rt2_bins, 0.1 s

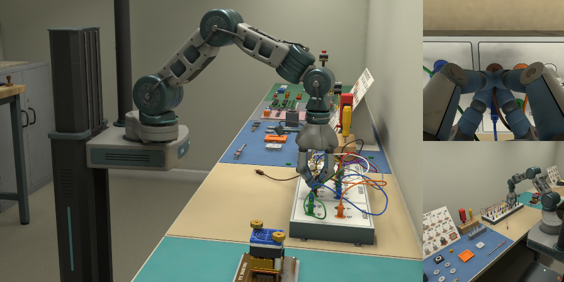R 572 -257 81, 1 0 -100, 75 66 0, 1, tips 0 -9 155, 10 0 156, 0 11 155, -9 0 155. Base. Camera 492 -1611 525, -14 96 -24, 99 14 1

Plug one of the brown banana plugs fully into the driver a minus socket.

0 128 128 130 128 128 128 240 128 119 131 139 128 132 128 139 132 116 128 132 128 128 128
